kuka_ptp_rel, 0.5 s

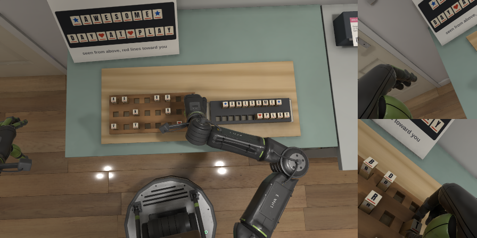R joints 77 49 -74 115 50 -87 71, 509 -197 55, 0 0 -100, 99 -16 0, 7, tips 16 30 125, 16 61 126, 6 44 74, -10 40 66, -22 39 59. L joints 95 63 -59 106 77 -96 38, 481 313 244, 0 0 -100, -100 0 0, 96, tips 15 12 123, 21 -106 124, 4 -106 125, -13 -107 122, -28 -104 102. Torso joints 292. Base. Camera 329 -125 1060, 15 -3 -99, -20 -98 -1

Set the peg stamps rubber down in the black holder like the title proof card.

R: PTP_REL {A1 4.77, A2 -0.24, A3 3.58, A4 -0.41, A5 5.65, A6 -4.68, A7 -2.63}
R: GRIP(0.0)
R: SET_thumb({thumb_x 1.5, thumb_y 12.0, thumb_z -5.2})
R: SET_index({index_x 1.2, index_y -10.2, index_z -5.2})
R: SET_middle({middle_x 0.2, middle_y 0.2, middle_z -4.3})
R: SET_ring({ring_x 0.1, ring_y -0.1, ring_z -3.4})
R: SET_little({little_x 0.2, little_y 0.1, little_z -3.2})
